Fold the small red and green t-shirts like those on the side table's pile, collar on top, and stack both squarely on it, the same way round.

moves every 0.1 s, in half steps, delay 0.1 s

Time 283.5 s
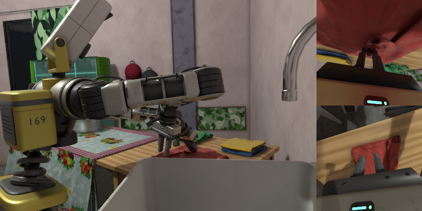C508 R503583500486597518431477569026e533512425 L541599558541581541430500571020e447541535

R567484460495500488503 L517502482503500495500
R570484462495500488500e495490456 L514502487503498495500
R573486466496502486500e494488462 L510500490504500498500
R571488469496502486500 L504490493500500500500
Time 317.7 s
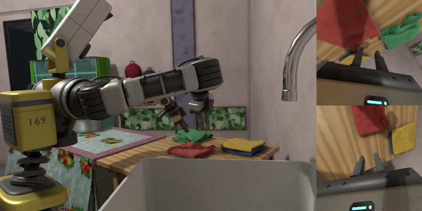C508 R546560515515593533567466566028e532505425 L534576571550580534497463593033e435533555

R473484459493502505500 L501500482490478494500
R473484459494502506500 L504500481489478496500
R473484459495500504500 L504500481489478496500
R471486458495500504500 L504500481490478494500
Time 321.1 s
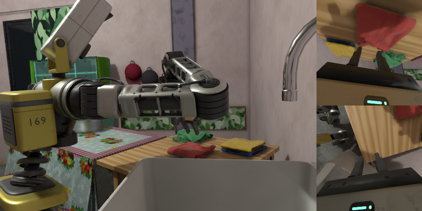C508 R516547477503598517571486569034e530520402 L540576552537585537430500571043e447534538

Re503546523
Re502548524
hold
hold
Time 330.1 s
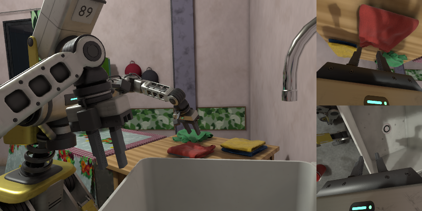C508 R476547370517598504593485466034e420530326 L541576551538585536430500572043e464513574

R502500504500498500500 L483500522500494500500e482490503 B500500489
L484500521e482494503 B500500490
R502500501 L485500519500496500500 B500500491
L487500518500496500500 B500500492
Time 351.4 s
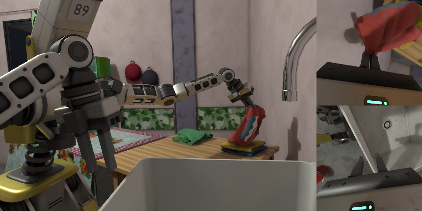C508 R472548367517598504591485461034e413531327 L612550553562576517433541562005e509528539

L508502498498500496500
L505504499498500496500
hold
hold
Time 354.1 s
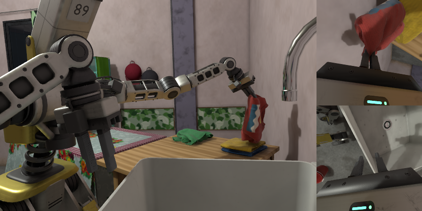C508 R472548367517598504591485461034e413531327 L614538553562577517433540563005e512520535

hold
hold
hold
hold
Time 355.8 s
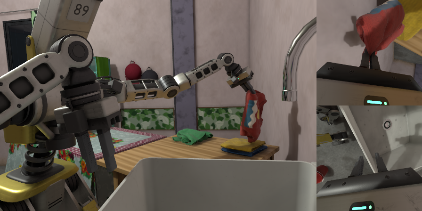C508 R472548367517598504591485461034e413531327 L612532553563576515437540567005e511519536

L473494494510518503500
L466496492511520504500e474512541
L460496489511522504500
L456498488510522506500
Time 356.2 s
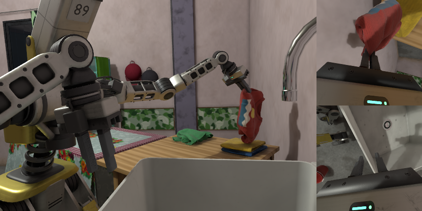C508 R472548367517598504591485461034e413531327 L605531551563576513445533577005e507521543

L452498486509522505500
L451498485509522505500
L452498484511522504500
L454500483511520504500
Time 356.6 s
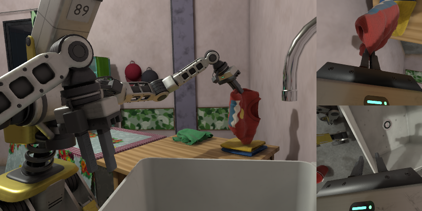C508 R472548367517598504591485461034e413531327 L595530548562578508458525587005e500523552

L459500483510522506500
L462500485509526505500
L464502486507530504500
L465502484507534504500
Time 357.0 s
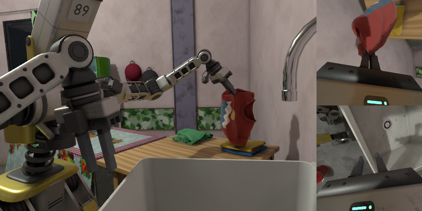C508 R472548367517598504591485461034e413531327 L586530545561579503473516595005e493522558

L467502485505534503500
L469502486505534503500
L469504486507534504500
L468504484507534504500
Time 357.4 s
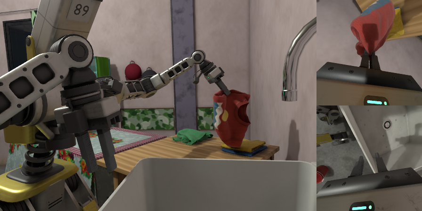C508 R472548367517598504591485461034e413531327 L579531542559581492498512599005e486520564

L470504485507532504500
L469506486507534504500
L470506485505534503500
L471506483506534501500
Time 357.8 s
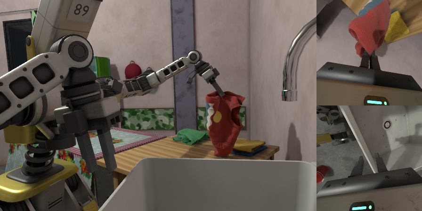C508 R472548367517598504591485461034e413531327 L572532539553583482522506597005e481517567

L472506481508534502500
L473504482507532504500
L474504481507532504500
L474504478507534504500
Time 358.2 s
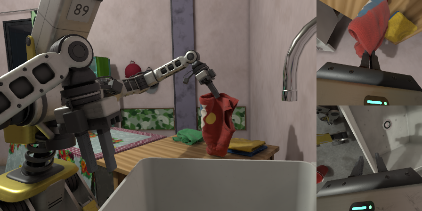C508 R472548367517598504591485461034e413531327 L566533535546585474545502589005e477515568

L474506478505534503500
L476504477503534502500
L475504476502534501500
L475504472502534501500
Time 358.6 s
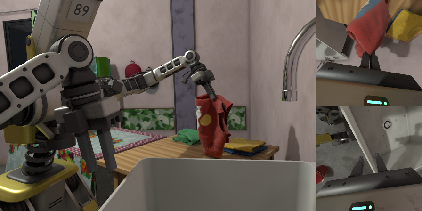C508 R472548367517598504591485461034e413531327 L560534530537587467566500575005e477515568

L474504473502532501500
L475504472500534500500
L475504472500534500500
L475504472499534502500
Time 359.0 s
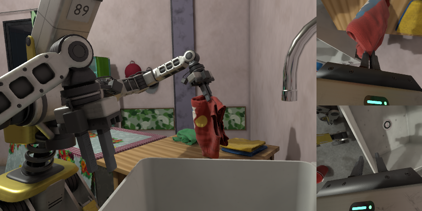C508 R472548367517598504591485461034e413531327 L555535524528587459583500556005e476515569

L475504472501534503500
L475504472502532501500
L475504472500532500500
L477504473500534500500
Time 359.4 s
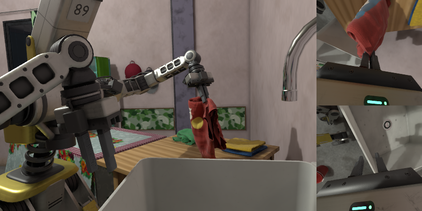C508 R472548367517598504591485461034e413531327 L549536518517587454594500534005e478516568

L477504473500534500500
L477504473500534500500
L477504475500534500500
L479504476502534501500
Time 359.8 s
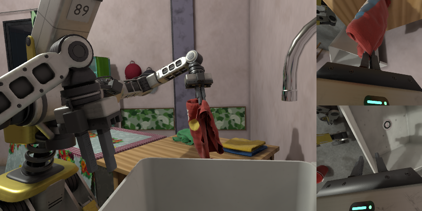C508 R472548367517598504591485461034e413531327 L544537512505587452600500509005e481518566

L479504476502532501500
L481506477500530500500
L482506478499528502500
L482506478499528502500
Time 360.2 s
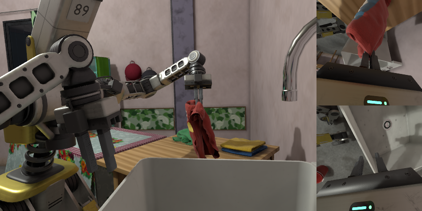C508 R472548367517598504591485461034e413531327 L540538507493588452599500486005e485521564

L482506478500528500500
L482506478500528500500e514504492
L482506478500526500500e516502488
L484504479499526502500
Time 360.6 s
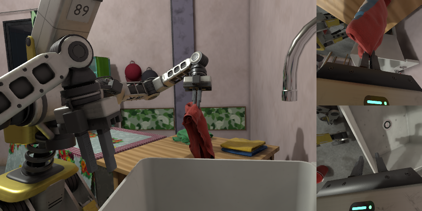C508 R472548367517598504591485461034e413531327 L536539502483587454594500466005e489522561

L486506480497528501500
L485506482498528499500
L485506482500526500500
L485506482500526500500
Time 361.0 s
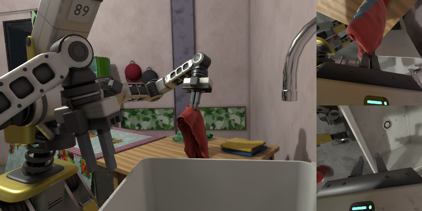C508 R472548367517598504591485461034e413531327 L533541498474587458585500448005e493524558

L488508481499528502500
L489508482499528502500e520504481
L490508485500524500500e514496487
L492504491500516500500
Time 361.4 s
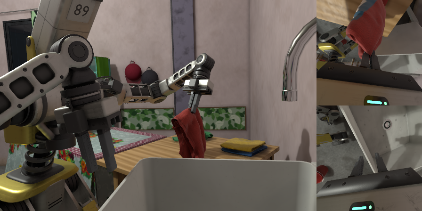C508 R472548367517598504591485461034e413531327 L530542494466587464573500432005e497526554

hold
hold
hold
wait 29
L497510501498500499500
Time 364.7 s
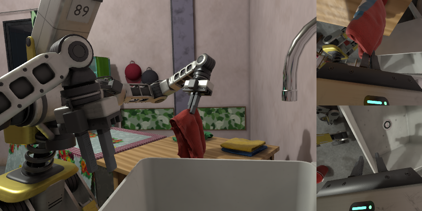C508 R472548367517598504591485461034e414531327 L529543493464587465570500429005e498526553

L496520502
L494524506498502496500
L493526505
L491526508498500496500
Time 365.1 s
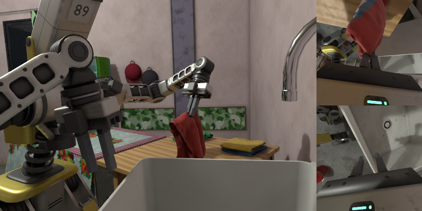C508 R472548367517598504591485461034e414531327 L528547494466587464570498429005e495526556

L490526510
L488526509498500499500
L487526511497500498500
L486526513496500495500
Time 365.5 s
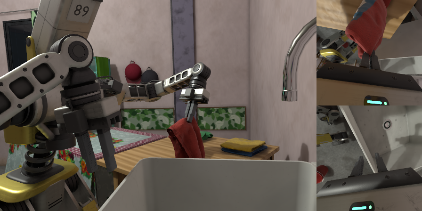C508 R472548367517598504591485461034e414531327 L526552496467587463570496429005e491525560

L482528515496502495500
L478530518496502495500
L475530523496500495500
L473530526496500495500
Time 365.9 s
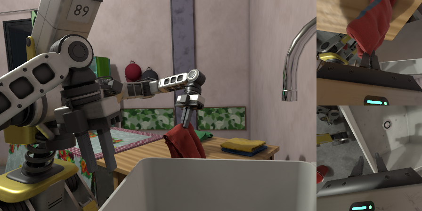C508 R472548367517598504591485461034e414531327 L522558499469586460570492429005e483521565

L470530529496500495500
L469530530496500495500
L468530532496500495500
L465532533496500495500
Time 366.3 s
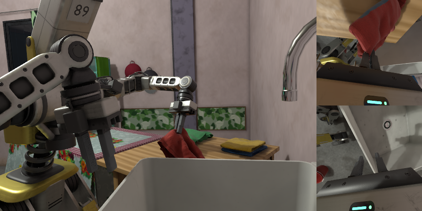C508 R472548367517598504591485461034e414531327 L516565505473586457570487429005e472512570

L465532533496502495500
L465530533496502495500
L466528531496500495500
L469528530496500495500
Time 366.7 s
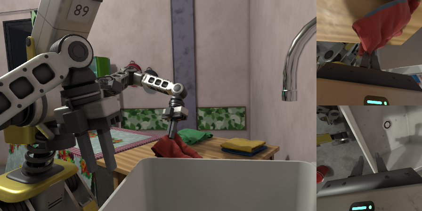C508 R472548367517598504591485461034e414531327 L509572512475586454569482430005e462504572

L470528529496500495500
L472526528496500495500
L473526526496500495500
L473526526496500495500
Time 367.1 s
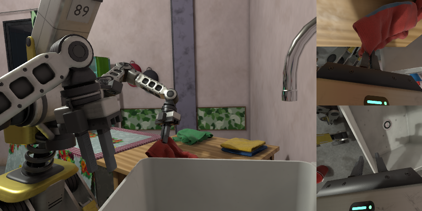C508 R472548367517598504591485461034e414531327 L502578518479585451568477431005e455499572

L473524526496500495500
L473524526496502495500
L474524524496502495500
L474524524496500495500
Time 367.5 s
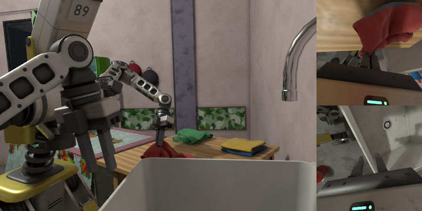C508 R472548367517598504591485461034e414531327 L496583524481584449567473431005e450497572

L474524524494500494500
L474522524494500494500
L474522524496500495500
L474522524496500495500
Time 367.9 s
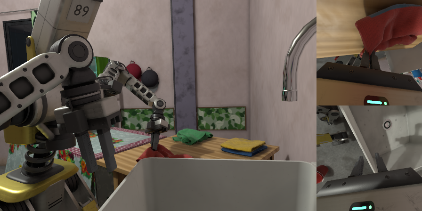C508 R472548367517598504591485461034e414531327 L491589529485582445566467433005e445497572

L474522524496500495500e473510503
L475520523496500495500e467522504
L478518522496500495500e466524503
L486512513e478516501
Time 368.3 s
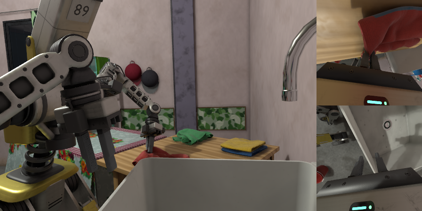C508 R472548367517598504591485461034e413531327 L485593535488581442565463434005e440499573

hold
L500500500
hold
hold
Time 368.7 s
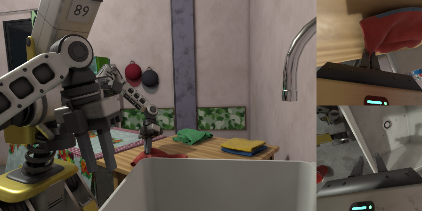C508 R472548367517598504591485461034e414531327 L483595536489580442565462434005e437501573

L500500500
hold
L492504507e488504500
L485508514503498502500e479510500
L480510519504496505500e482508499
L481510517504496505500e489500498
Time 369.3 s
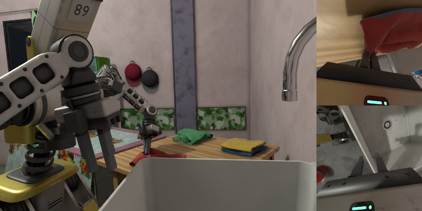C508 R472548367517598504591485461034e414531327 L482596538488581442566463434005e435502573

L482508515504494505500e492496498
L486506513504494505500
L490504510504496505500
L492504507504496505510
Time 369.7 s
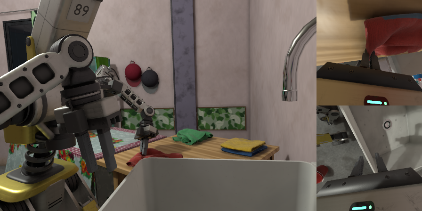C508 R472548367517598504591485461034e413531327 L478597541488582444570467436005e433502572

L495502504502496504506
L497500501502498501507
L499500502
L499500502
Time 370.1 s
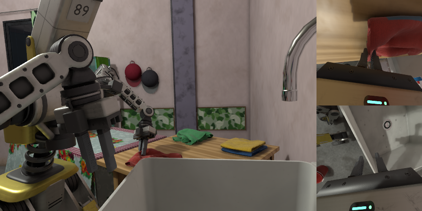C508 R472548367517598504591485461034e413531327 L477598542487583446572470437019e433501572

L495500504499500502500
L491500508501498503500
L488502514
L484502516502496504500
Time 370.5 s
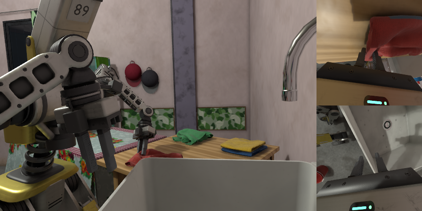C508 R472548367517598504591485461034e413531327 L476598543487583446572471437022e432501572

L481500517
L481500517502498504500
L485502514502498504500
L489502512502496504500
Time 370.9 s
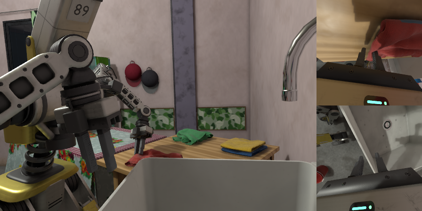C508 R472548367517598504591485461034e413531327 L472598547486584447574473438022e430500571

L494498506
L500492504503496502503
L503482502504496500500
L505474503504496500500
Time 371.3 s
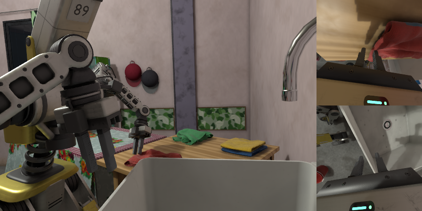C508 R472548367517598504591485461034e413531327 L471597549486584448576476440025e429499571

L505466503504498500500
L507460504504496500503
L510456503503496502500
L510454503503496502500
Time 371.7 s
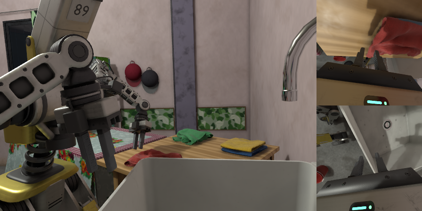C508 R472548367517598504591485461034e413531327 L472590549487586451578478441028e426494569

L508468502
hold
hold
hold
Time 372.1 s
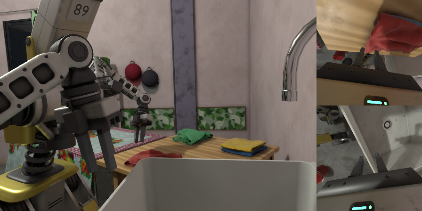C508 R472548367517598504591485461034e413531327 L473584550487587452579480442028e425491567

L500500500
hold
L503500499 B500500501
R502500501 B500500502
B500500503
R502500501 L501500498500502500500 B500500503
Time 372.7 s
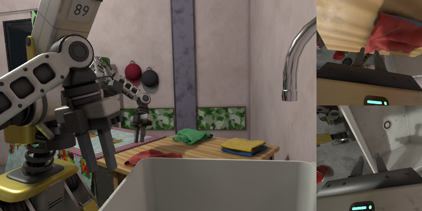C508 R472548367517598504591485462034e414531327 L473584550487587452579480443028e425491567

R502500501500498500500 L502500497 B500500504
R503500502 L505500496 B500500505
R503500502 L506500497500502500500 B500500506
R503500502 L506500497 B500500507
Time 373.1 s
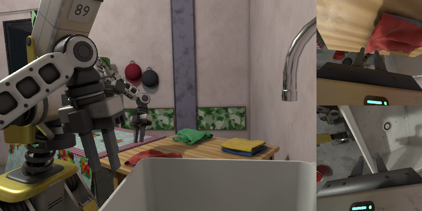C508 R473548368517598504592485464034e416531327 L473584550487587452580480443028e424491567

L507500495500502500500 B500500508
R502500501 L508500493500502500500 B500500508
R502500501 L510500494500504500500 B500500509
R502500501500498500500 L510500494500504500500 B500500510
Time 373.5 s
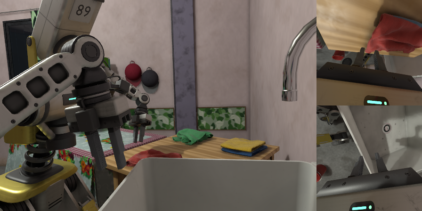C508 R476548370517598504593485466034e420531327 L472584550488587452580480443028e423492568

R503500502 L511500493500504500500 B500500511
L514500492500504500500 B500500511
R502500501 L515500490500504500500 B500500512
R501500503 L515500490500504500500 B500500513
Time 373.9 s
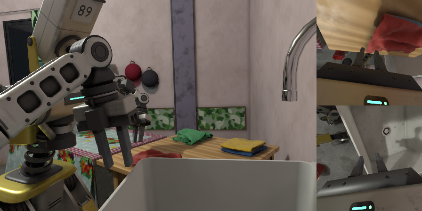C508 R479548372517598505594486470034e425531328 L472584551488587452580480443028e422492570

R501500503 L515500490500504500500 B500500513
R502500501 L518500489500504500500 B500500514
R502500501500498500500 L519500488500506500500 B500500515
R503500502 L519500488500506500500 B500500516
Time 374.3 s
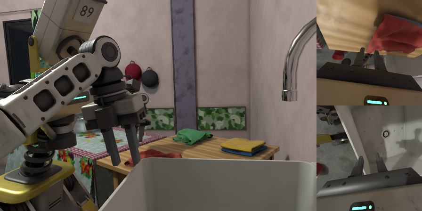C508 R483548375517598506595485473034e430531329 L471584551488587452580480444028e420493571

L518500489500506500500 B500500516
R502500501 L520500489500506500500 B500500517
R501500503 L521500487500506500500 B500500517
L522500485500506500500e526502508 B500500518
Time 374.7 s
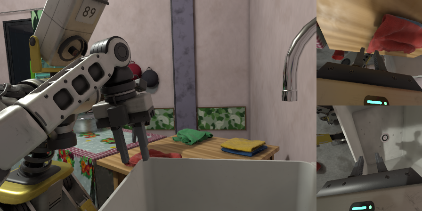C508 R488548380516598507597486480034e439531330 L471584551488587452581480444028e418495574

R502500501 L522500485500508500500 B500500518
R502500501500498500500 L525500484500508500500 B500500519
L525500484500506500500 B500500520
R501500503 L525500484500506500500 B500500521
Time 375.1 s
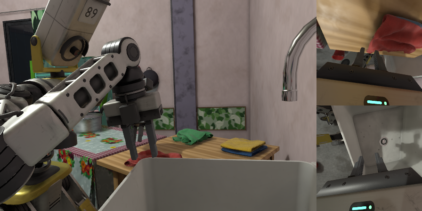C508 R491548384516598508598486485034e444531332 L471584551488587452580480444028e417496576

L525500484500508500500 B500500521
R502500501 L528500484500508500500 B500500521
L529500482501508498500 B500500521
L529500482500508500500 B500500522
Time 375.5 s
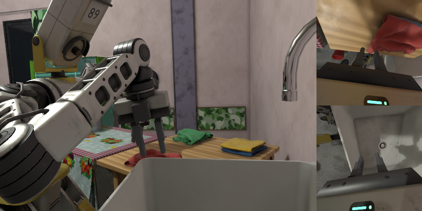C508 R496548390515598509599486491034e453531334 L470584552488587452581480445028e415499578

R501500503 L529500482500510500500 B500500522
L529500482500510500500 B500500523
L529500482500508500500 B500500523
L529500482500508500500 B500500523
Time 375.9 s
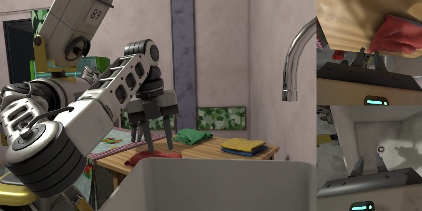C508 R500548396515598510599486498034e461531338 L470584552488587452581480444028e413502581

R502500501 L530500480500510500500 B500500524
R502500501500498500500 L533500480500510500500 B500500524
L532500481498510499500 B500500524
L532500481498508499500 B500500525
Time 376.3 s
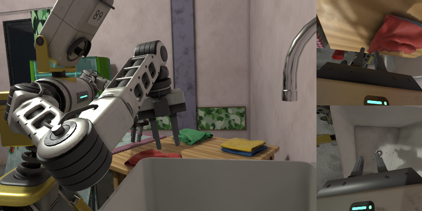C508 R505548403514598511599486507034e472531343 L470584552488587452581481445028e410508584

R499500502 L533500480500508500500 B500500525
R501500503 L533500480500510500500 B500500525
L535500479501510498500 B500500525
L534500481501510498500 B500500525
